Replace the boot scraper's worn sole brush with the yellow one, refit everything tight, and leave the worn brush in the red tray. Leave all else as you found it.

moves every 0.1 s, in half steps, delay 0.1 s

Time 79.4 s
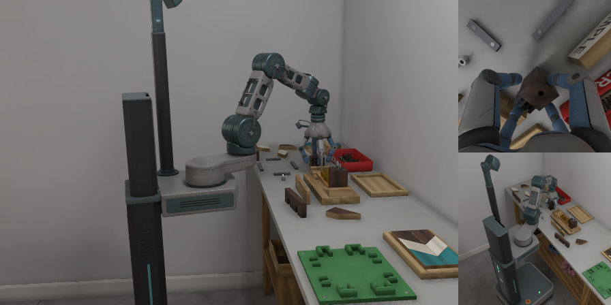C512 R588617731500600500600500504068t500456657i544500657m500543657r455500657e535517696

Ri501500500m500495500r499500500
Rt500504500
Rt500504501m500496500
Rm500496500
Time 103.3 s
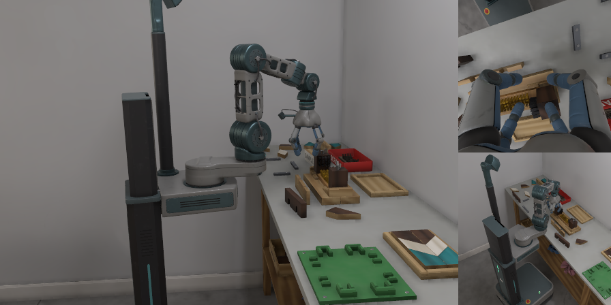C512 R571598695500600500585500553067t500455657i545500657m500541657r456500657e517508657

R541502521m500502500
R546500505m500504501
R543500483m500506501
R535500468m500507501
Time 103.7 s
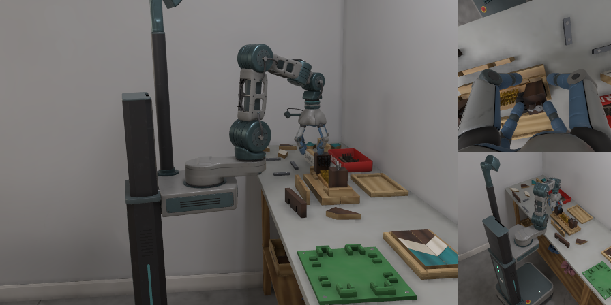C512 R579598699500600500584501554065t500455657i545500657m500539656r456500657e523509661

R516502457m500507501
R498502455m500505501
R492500473
hold
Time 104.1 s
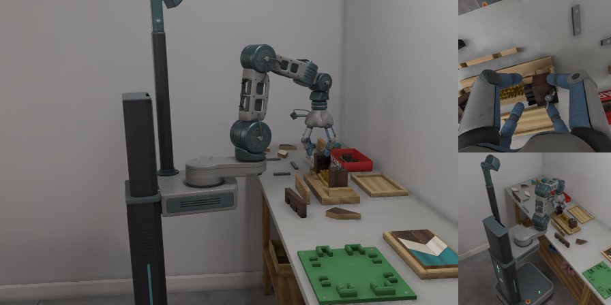C512 R581599690500600500584500554075t500455657i545500657m500549658r456500657e522509657

R499500498m500497500
Rm500496499
Rm500495499
Rm500494499
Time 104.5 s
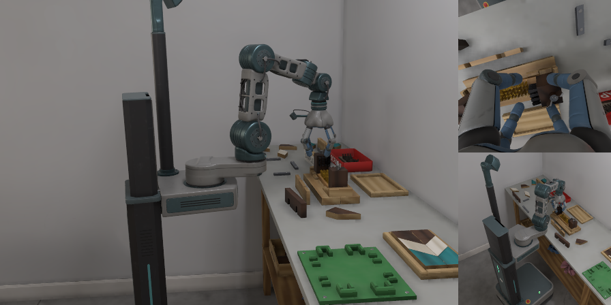C512 R581599690500600500584500554075t500455657i545500657m500549658r456500657e522509657

Rm500494499
Rt500502500i498500500m500497499r502500500
R500498500t500511500i489500500m500499499r511500500
R500496500t500511500
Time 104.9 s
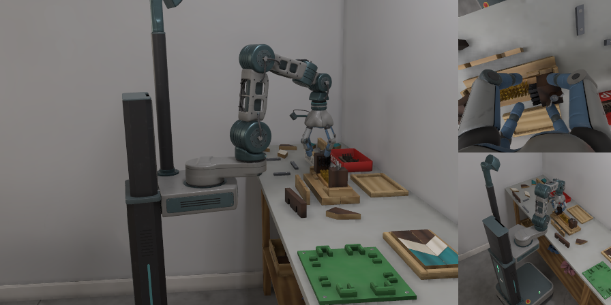C512 R581599690500600500584500554073t500456657i544500657m500548658r457500657e522509657

R500490500t500511500i489500500m500499500r511500500
R502486499t500511500i488500500m500500501r511500500
R503482501500492500500t500511500i489500500m500500501r511500500
R506482506500482500500t500512500i488500500m500500499r511500500
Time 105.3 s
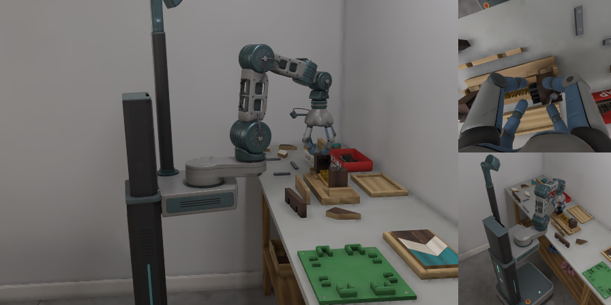C512 R582596690500600500584500554059t500471657i530500657m500549658r470500657e522509657

R508486511500470500500t500503498i495500498m500492498r505500498
R509494516500460500500t500501500i499500500m500498499r501500500
R509498516500456500500t500502500i497500500m500489500r504500500
R510500518500456500500t500502501m500490501r502500501
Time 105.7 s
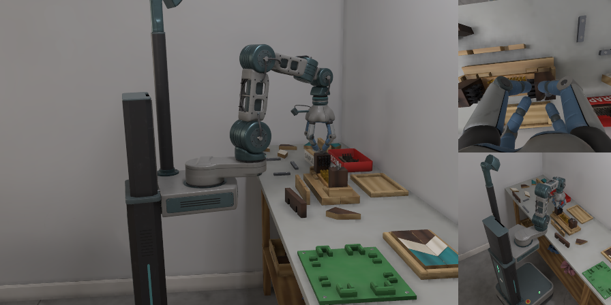C512 R583594693500600500566500575048t500478657i523500657m500544657r477500657e524509658

R510500518500456500500t500503501m500489501r503500501
R508498519500456500500m500489500r502500500
R507498517500458500500t500501500m500488500
R507498517500458500500m500488500r501500500
